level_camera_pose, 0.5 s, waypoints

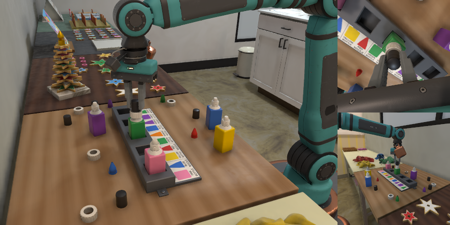R -84 325 707, 0 100 0, -96 0 27, 22. Base. Camera 454, 1 44 90, 100 -2 0
R479581427500600500404500527022 B500500500

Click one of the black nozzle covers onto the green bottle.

R479582427500600500404500527039
